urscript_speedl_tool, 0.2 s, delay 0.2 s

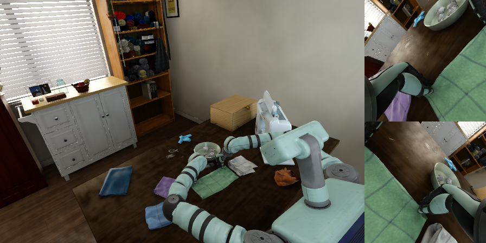R 167 821 936, 9 99 -12, -58 15 80, 0, tips 13 35 106, 19 44 106, 3 43 106. L -1 821 831, 7 99 -13, 49 -15 -86, 0, tips 12 -31 106, 16 -42 105, 3 -41 106. Base. Camera 845, -4 47 88, 100 8 0

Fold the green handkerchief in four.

speedl(in_tool([0.000, 0.000, 0.000, 0.00, 0.00, 0.00]), a=5) # right
rq_move(255) # right
set_thumb([0.000, 0.000, 0.000]) # right
set_index([0.000, 0.000, 0.000]) # right
set_middle([0.000, 0.000, 0.000]) # right
speedl(in_tool([0.000, 0.000, 0.000, 0.00, 0.00, 0.00]), a=5) # left
rq_move(255) # left
set_thumb([0.000, 0.000, 0.000]) # left
set_index([0.000, 0.000, 0.000]) # left
set_middle([0.000, 0.000, 0.000]) # left
set_base([0.000, 0.000, 0.00])
